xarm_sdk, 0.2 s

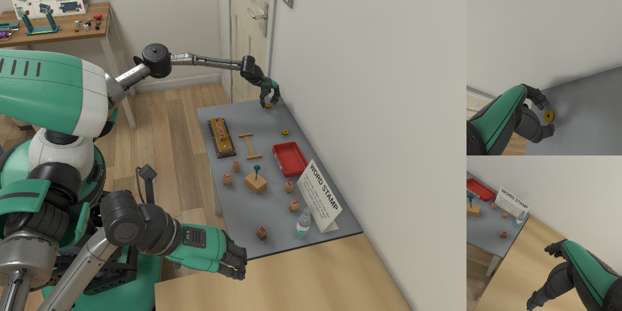R 491 -359 226, 0 0 -100, 100 0 0, 96, tips 15 -12 123, 21 106 124, 4 106 125, -13 107 122, -28 104 102. L 762 398 25, 1 -1 -100, -86 -51 0, 37, tips 15 -21 124, 24 -73 125, 6 -73 125, -10 -40 66, -21 -39 60. Camera 520 -605 765, 6 69 -72, 99 -10 -1
right.set_servo_cartesian([490.6, -358.8, 226.1, -180.0, 0.0, 90.0])
right.set_gripper_position(850)
right.move_thumb(15.0, -12.0, 123.1)
right.move_index(21.1, 105.7, 124.2)
right.move_middle(3.9, 106.3, 125.3)
right.move_ring(-12.5, 106.7, 121.6)
right.move_little(-28.1, 104.4, 102.2)
left.set_servo_cartesian([762.4, 398.0, 24.9, 179.9, -0.7, -59.7])
left.set_gripper_position(331)
left.move_thumb(15.3, -20.6, 124.3)
left.move_index(23.9, -73.3, 125.4)
left.move_middle(6.1, -72.6, 125.2)
left.move_ring(-9.6, -40.5, 66.3)
left.move_little(-21.3, -39.0, 60.0)

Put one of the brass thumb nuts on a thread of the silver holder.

right.set_servo_cartesian([490.8, -358.9, 226.0, -180.0, 0.0, 90.0])
left.set_servo_cartesian([761.8, 398.2, 19.0, 179.8, -0.7, -59.6])
left.set_gripper_position(329)
left.move_thumb(15.4, -20.5, 124.3)
left.move_index(24.0, -72.7, 125.4)
left.move_middle(6.5, -72.2, 125.2)
left.move_ring(-9.7, -40.6, 66.3)
left.move_little(-21.0, -39.7, 59.6)
